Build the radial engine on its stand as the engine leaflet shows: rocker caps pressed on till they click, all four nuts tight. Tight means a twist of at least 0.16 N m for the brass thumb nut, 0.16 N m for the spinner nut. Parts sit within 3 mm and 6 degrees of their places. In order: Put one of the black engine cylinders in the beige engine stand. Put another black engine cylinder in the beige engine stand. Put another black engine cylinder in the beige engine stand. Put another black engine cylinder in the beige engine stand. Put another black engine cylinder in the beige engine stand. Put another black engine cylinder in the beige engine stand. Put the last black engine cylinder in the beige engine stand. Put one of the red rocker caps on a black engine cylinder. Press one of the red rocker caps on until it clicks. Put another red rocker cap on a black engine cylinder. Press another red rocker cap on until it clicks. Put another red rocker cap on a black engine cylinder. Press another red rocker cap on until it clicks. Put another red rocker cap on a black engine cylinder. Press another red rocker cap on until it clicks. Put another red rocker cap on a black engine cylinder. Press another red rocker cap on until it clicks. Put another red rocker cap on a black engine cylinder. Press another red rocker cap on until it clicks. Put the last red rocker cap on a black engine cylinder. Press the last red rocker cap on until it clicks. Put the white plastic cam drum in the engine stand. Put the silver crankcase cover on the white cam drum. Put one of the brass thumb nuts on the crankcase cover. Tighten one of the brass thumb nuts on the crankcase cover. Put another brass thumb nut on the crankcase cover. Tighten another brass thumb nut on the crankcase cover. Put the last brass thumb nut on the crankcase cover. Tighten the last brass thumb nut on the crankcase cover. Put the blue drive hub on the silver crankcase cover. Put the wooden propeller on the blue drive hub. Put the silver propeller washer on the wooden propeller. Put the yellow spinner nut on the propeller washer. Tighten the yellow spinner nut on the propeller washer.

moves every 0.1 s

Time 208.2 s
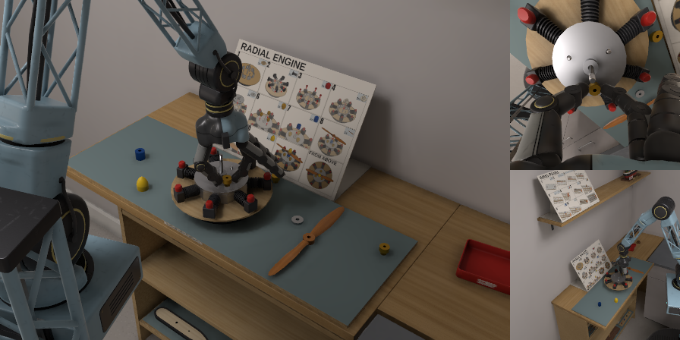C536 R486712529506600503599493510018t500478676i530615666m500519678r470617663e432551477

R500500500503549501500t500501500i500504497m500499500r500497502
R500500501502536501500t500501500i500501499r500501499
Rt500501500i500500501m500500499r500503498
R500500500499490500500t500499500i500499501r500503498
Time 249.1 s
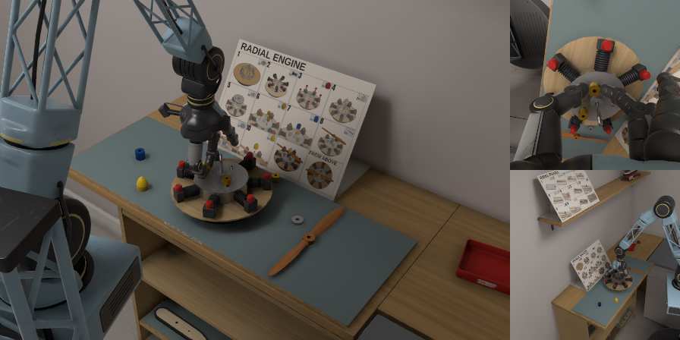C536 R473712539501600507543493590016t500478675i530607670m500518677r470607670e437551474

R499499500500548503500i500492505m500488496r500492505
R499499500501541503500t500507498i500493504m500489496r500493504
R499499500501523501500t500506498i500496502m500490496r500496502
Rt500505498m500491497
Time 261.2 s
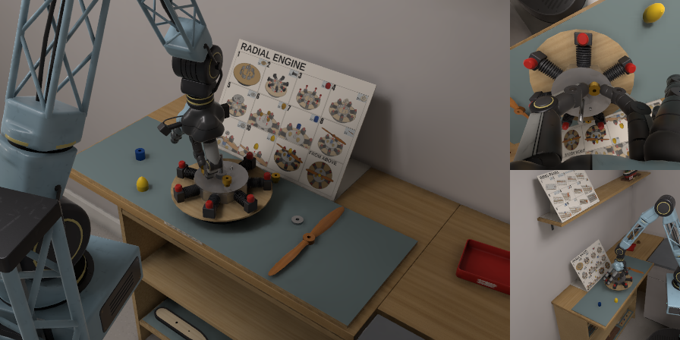C536 R472712540501600507463494593016t500478675i530618662m500517677r470618662e443551471

R500500500501549503500i500492506m500488496r500492506
R500499500501550503500t500507498i500492506m500490497r500492506
R500500500501549504500t500506499i500492505m500490497r500492505
R500500500501549504500t500505499i500492505m500491497r500492505
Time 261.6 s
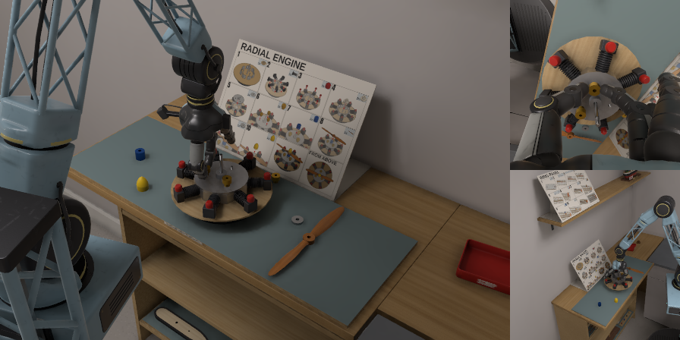C536 R473712539501600507534493594017t500478675i530608669m500518677r470608669e438551474

R500500500500548503500i500492505m500492497r500492505
R499500500500548503500t500503499i500492505m500494498r500492505
R499500500500541503500t500502499i500497502m500497499r500497502
R499500500500522501500t500501500i500503498m500499500r500503498
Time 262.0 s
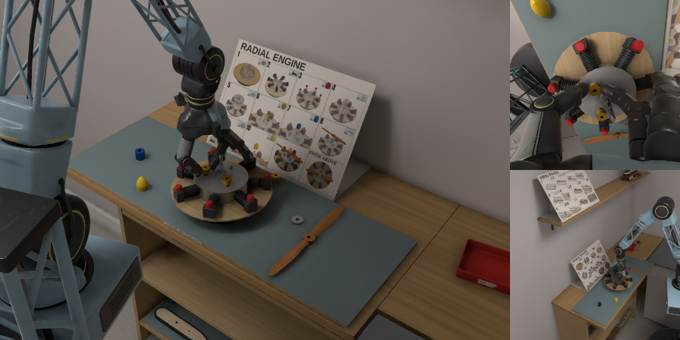C536 R473712539501600507583496555018t500478676i530601674m500519678r470601674e434551477

R499500500500498499500t500499500i500505496m500499500r500505496
R499500500500473498500m500500499
R500500500500457497500t500499500m500500499
R500500500499451497500t500498500m500501500
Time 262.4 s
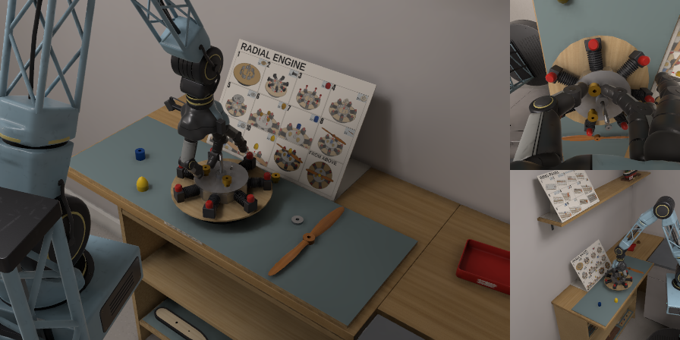C536 R472712540501600507553493584021t500476676i530606670m500520677r470606670e435551475

R500500499499450497500t500497500i500501500m500502500r500501500
R501500500499451497500t500497500m500502500
R501500500500451497500t500498500i500503498m500502500r500503498
R500500500500451497500t500501500i500518487m500501500r500518487
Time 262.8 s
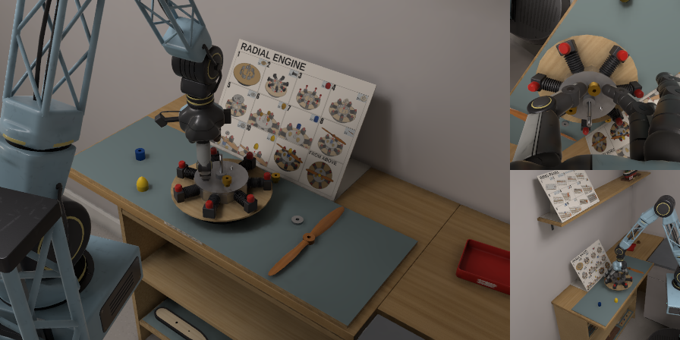C536 R472712540501600507483493598026t500474676i530608669m500522678r470608669e441551472

R500500500499452497500t500506499i500515489m500492498r500515489
R500500500499458497500t500502500i500513490m500499500r500513490
R500500500500476498500t500502500i500504496m500498500r500504496
R500500500500499500500t500508497i500497503m500490496r500497503
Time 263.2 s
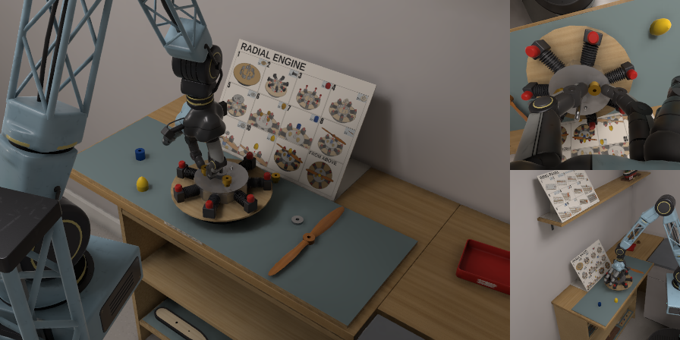C536 R472712539501600507439495579020t500476676i530624658m500520677r470624658e445551470

R500500500500525502500t500514495i500493506m500481492r500493506
R500500500500542503500t500512495i500492506m500483493r500492506
R500499500501549503500t500510497i500492506m500485495r500491507
R500499500501550503500i500492506m500486495r500493505
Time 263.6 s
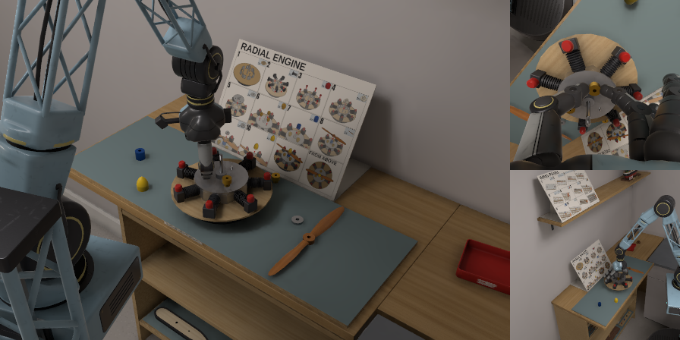C536 R473712539501600507495493600016t500478675i530614665m500518677r470611668e441551472

R500499500501549503500t500509497i500492505r500497502
R499499500501549503500t500508497i500492505m500488495r500499501
R499499500501549503500t500507497i500492505m500489496
R499499500501548503500t500506498i500492505m500490497
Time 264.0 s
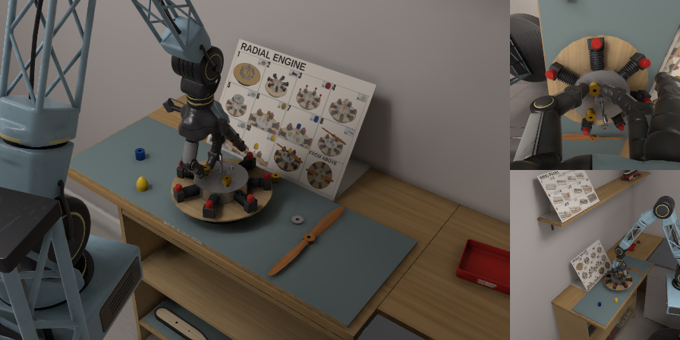C536 R473712539501600507563494578016t500478675i530605672m500518677r470608671e436551475

R499499500501543503500i500492504
R500500500500527502500i500496502m500491497
Ri500497501
Rt500505499i500497501m500491497
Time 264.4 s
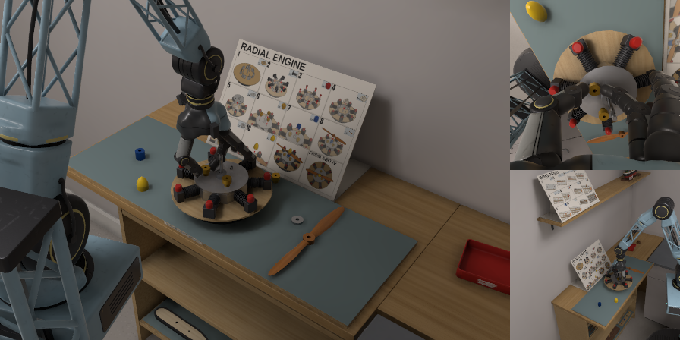C536 R473712539501600507585495553017t500478675i530598675m500518677r470608670e433551477

R499499500m500492497
Rt500503499m500495498
R499500500500499500500t500501499i500501500m500498499
R499500500500494500500t500500499i500502499m500500499
R500500500500477499500t500499500m500501500
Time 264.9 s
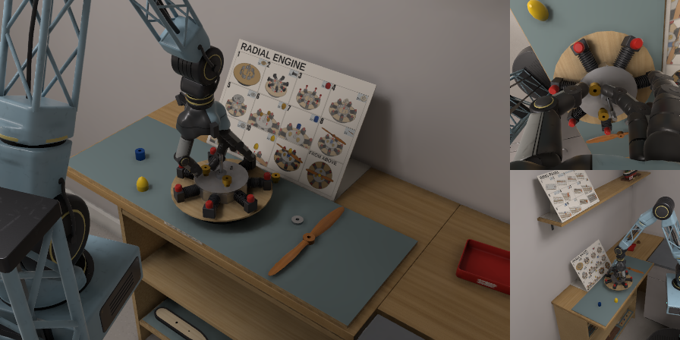C536 R472712539501600507583495556019t500478675i530597675m500520677r470608670e433551477

R500500500500460497500t500499500
R500500500499451497500t500498500
R500500500499450497500t500498500m500501500
R501500500499451497500t500498500
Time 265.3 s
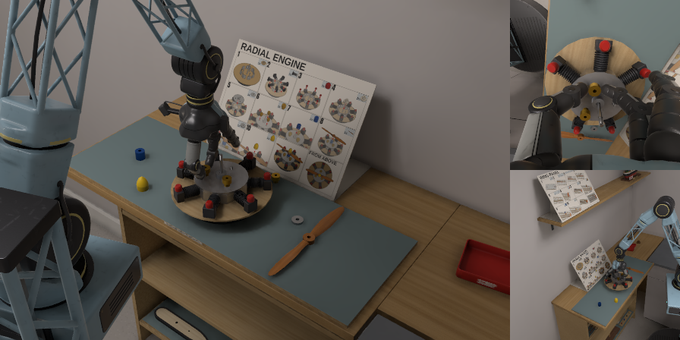C536 R472712540501600507531493595022t500476675i530598675m500521677r470608670e438551474

R500499499500452497500
R500499500500452497500t500502501i500527482m500499501r500516487
R500500500500452497500t500501500m500498500
R501501500499455497500t500508498i500517489m500488496r500511491
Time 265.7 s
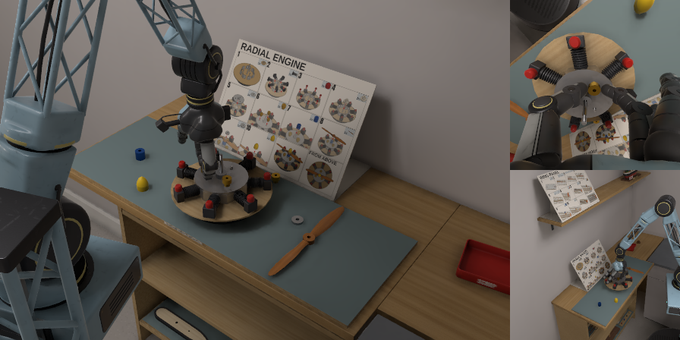C536 R472712539501600507461494592022t500475676i530618663m500521678r470619662e443551471

R500500500499472498500t500515494i500496503m500477490r500497502
R500500500500494500500t500515495i500492506r500492506
R500500500501520501500t500508497i500492506m500487495r500492506
R500499500501540502500t500507498i500492505m500489496r500492506
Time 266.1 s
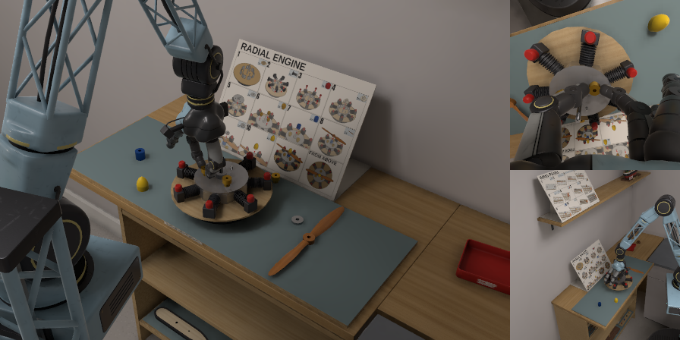C536 R472712539501600507449494586016t500479675i530614665m500517677r470615664e444551471

R500499500500548503500i500492505r500492505
R500500500500549504500i500492505m500489496r500492505
R500500500501549504500t500506498i500492505m500490497r500492505
R499499500501549503500i500492505r500492505
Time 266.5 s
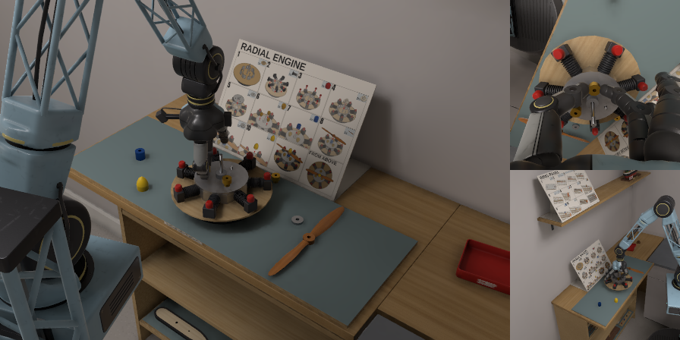C536 R473712540501600507518493598016t500478675i530605671m500518677r470606670e439551474

R499499500501549503500i500492504m500491497r500492505
R499500500501549503500t500505498m500492497r500493503
R499500500500546503500t500504499i500498501m500494498r500497501
R499500500500529502500t500501499i500502499m500498499r500501499
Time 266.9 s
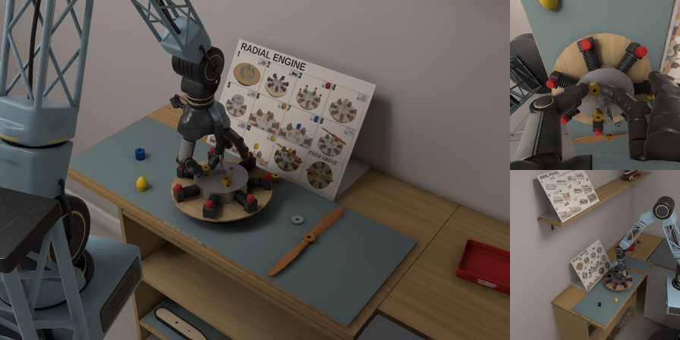C536 R473712539501600507578495562017t500478675i530597675m500518677r470597675e434551476

R499500500500508500500t500499500i500503499m500499500r500505498
R500499500500483499500m500501500
R500500500499462498500t500499500r500502499
R500500500499452497500t500499500
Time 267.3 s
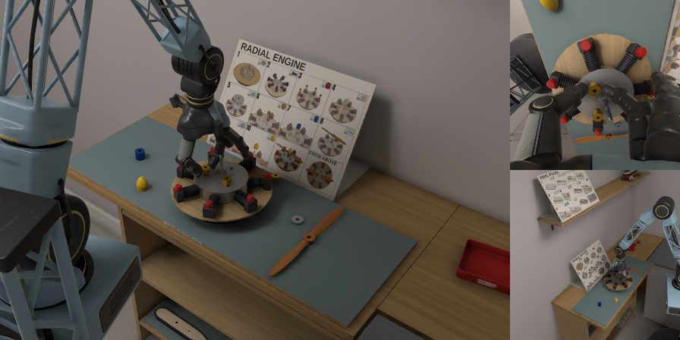C536 R472712539501600507566494575020t500477675i530600674m500520678r470602673e435551476

R500500500500450497500t500498500m500501500
R500500500500451497500t500498500
R500500500500451497500t500498500
R500500500499451497500t500501500i500524483m500499500r500523484
